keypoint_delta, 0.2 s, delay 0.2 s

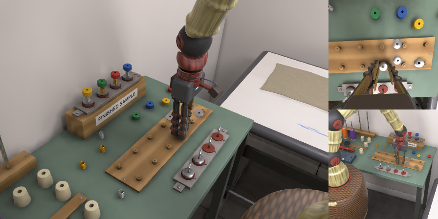R 95 587 689, 0 100 0, 55 0 84, 28. Camera 623, 4 60 80, 100 -7 0

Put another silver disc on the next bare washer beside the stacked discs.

R500496501503501504497501494
